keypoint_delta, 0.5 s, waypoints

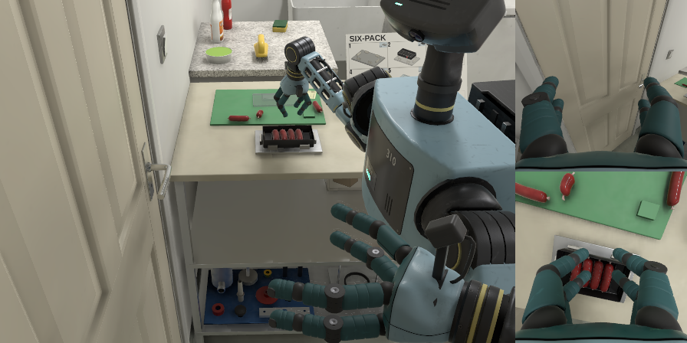R 99 717 1390, -7 97 25, 97 1 25, 32, tips 19 -24 131, 19 24 131, -19 24 131, -19 -24 131. L 53 344 340, -85 7 52, 52 5 85, 112, tips 19 66 131, 19 -66 131, -19 -66 131, -19 66 131. Base. Camera 817, -1 57 82, 100 1 0

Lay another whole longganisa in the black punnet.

R447505574430466507410467560t500500500i500500500m500501500r500500500 L499500500501500501501500501 B500500500
